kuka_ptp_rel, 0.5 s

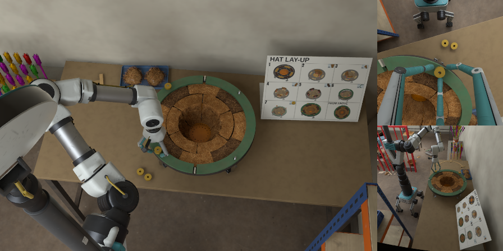R joints 125 23 91 131 -104 -62 -117, 48 -514 140, 1 -1 -100, 83 -55 1, 38, tips 0 -25 199, 22 13 199, -22 13 199. Torso joints 310. Base. Camera -336 156 1748, 17 -44 -88, -95 -31 -2

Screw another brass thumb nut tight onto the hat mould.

PTP_REL {A1 4.42, A2 0.06, A3 0.57, A4 -0.30, A5 -2.94, A6 3.70, A7 -30.19}
GRIP(27.8)
SET_thumb({thumb_x 0.0, thumb_y 3.0, thumb_z 0.0})
SET_index({index_x -0.9, index_y -1.7, index_z 0.0})
SET_middle({middle_x 1.4, middle_y 0.3, middle_z 0.1})
